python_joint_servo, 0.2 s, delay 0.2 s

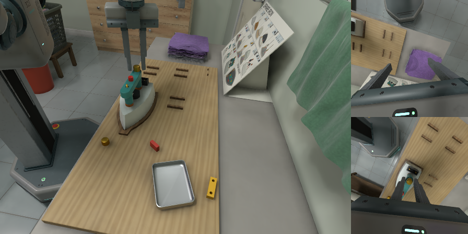R joints -20 133 26 126 123 -68 141, 445 -335 156, 0 0 -100, 100 -8 0, 30. L joints 119 5 -99 61 -61 98 -124, 660 -14 263, 0 0 -100, 0 100 0, 128. Torso joints 539. Base. Camera 394 -882 448, 24 69 -68, 96 -28 6
right.servo_j([-0.351, 2.314, 0.454, 2.192, 2.155, -1.187, 2.456])
right.gripper.move(0.030)
left.servo_j([2.080, 0.090, -1.732, 1.073, -1.073, 1.717, -2.163])
left.gripper.move(0.128)
torso.move(0.539)
base.move(0.000, 0.000, 0.000)

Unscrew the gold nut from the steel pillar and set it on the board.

right.servo_j([-0.335, 2.333, 0.426, 2.194, 2.166, -1.167, 2.577])
right.gripper.move(0.000)
left.servo_j([2.081, 0.090, -1.732, 1.073, -1.073, 1.717, -2.162])
